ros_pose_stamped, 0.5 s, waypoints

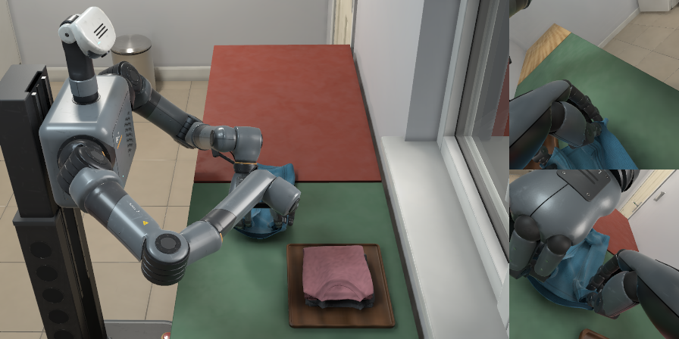R 527 -45 60, 0 9 -100, 10 99 9, 0, tips 17 43 121, 24 56 125, 6 55 123, -13 51 121. L 414 -39 61, 0 6 -100, 11 99 6, 0, tips 17 -44 121, 24 -57 125, 6 -56 124, -13 -51 121. Base. Camera 507 -1435 1224, -3 81 -58, 100 2 -1
right_pose: {position: {x: 0.5267, y: -0.0449, z: 0.0596}, orientation: {x: -0.049, y: -0.998, z: -0.047, w: 0.001}}
right_gripper: {position: 0.0000}
right_thumb: {thumb_x: 0.0172, thumb_y: 0.0425, thumb_z: 0.1212}
right_index: {index_x: 0.0243, index_y: 0.0561, index_z: 0.1248}
right_middle: {middle_x: 0.0056, middle_y: 0.0551, middle_z: 0.1232}
right_ring: {ring_x: -0.0129, ring_y: 0.0511, ring_z: 0.1210}
left_pose: {position: {x: 0.4138, y: -0.0387, z: 0.0615}, orientation: {x: 0.057, y: 0.998, z: 0.029, w: 0.000}}
left_gripper: {position: 0.0000}
left_thumb: {thumb_x: 0.0170, thumb_y: -0.0436, thumb_z: 0.1210}
left_index: {index_x: 0.0244, index_y: -0.0566, index_z: 0.1246}
left_middle: {middle_x: 0.0056, middle_y: -0.0560, middle_z: 0.1235}
left_ring: {ring_x: -0.0130, ring_y: -0.0514, ring_z: 0.1208}
base: {forward: 0.0000, left: 0.0000, turn_left: 0.000}

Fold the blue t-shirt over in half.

right_pose: {position: {x: 0.5297, y: -0.0109, z: 0.1103}, orientation: {x: -0.049, y: -0.998, z: -0.050, w: -0.001}}
right_thumb: {thumb_x: 0.0202, thumb_y: 0.0626, thumb_z: 0.1122}
right_index: {index_x: 0.0233, index_y: 0.0391, index_z: 0.1177}
right_middle: {middle_x: 0.0056, middle_y: 0.0491, middle_z: 0.1212}
right_ring: {ring_x: -0.0129, ring_y: 0.0501, ring_z: 0.1210}
left_pose: {position: {x: 0.4162, y: -0.0048, z: 0.1119}, orientation: {x: 0.057, y: 0.998, z: 0.029, w: -0.001}}
left_thumb: {thumb_x: 0.0201, thumb_y: -0.0618, thumb_z: 0.1126}
left_index: {index_x: 0.0234, index_y: -0.0412, index_z: 0.1184}
left_middle: {middle_x: 0.0056, middle_y: -0.0508, middle_z: 0.1212}
left_ring: {ring_x: -0.0132, ring_y: -0.0522, ring_z: 0.1208}
base: {forward: 0.0001, left: 0.0000, turn_left: 0.000}
